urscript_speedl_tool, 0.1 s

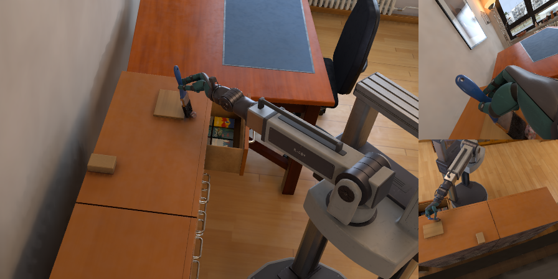R 6 1217 1541, -94 32 14, 15 0 99, 17, tips 15 27 125, 20 58 122, 4 59 122, -8 29 71, -17 31 62. Camera 1360, 6 70 71, 100 -9 0

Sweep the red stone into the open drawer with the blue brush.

speedl(in_tool([-0.035, -0.009, -0.076, 0.19, -0.14, -0.05]), a=5)
rq_move(249)
set_thumb([0.000, 0.000, 0.000])
set_index([0.000, 0.000, 0.000])
set_middle([0.000, 0.000, 0.000])
set_ring([0.000, 0.000, 0.000])
set_little([0.000, 0.000, 0.000])
